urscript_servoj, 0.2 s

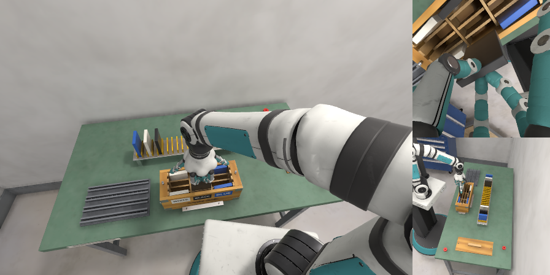R joints -45 -6 134 0 53 -151, 301 248 244, 0 0 -100, -96 -27 0, 11, tips 0 -14 146, 98 -32 141, 7 11 146, -7 11 146, -96 -31 143. Torso joints 667. Base. Camera 15 196 826, 61 7 -79, 12 -99 0
servoj([-0.7939, -0.1121, 2.3307, 0.0064, 0.9247, -2.6272])
rq_move(238)
set_thumb([0.000, -0.014, 0.146])
set_index([0.098, -0.032, 0.141])
set_middle([0.007, 0.011, 0.146])
set_ring([-0.007, 0.011, 0.146])
set_little([-0.096, -0.031, 0.143])
set_torso([0.667])
set_base([0.000, 0.000, 0.0000])

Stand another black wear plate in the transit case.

servoj([-0.7881, -0.0772, 2.3444, 0.0134, 0.8833, -2.6447])
rq_move(255)
set_thumb([0.000, 0.000, 0.137])
set_index([0.100, -0.033, 0.140])
set_middle([0.002, -0.001, 0.139])
set_ring([-0.003, -0.001, 0.140])
set_little([-0.100, -0.033, 0.140])
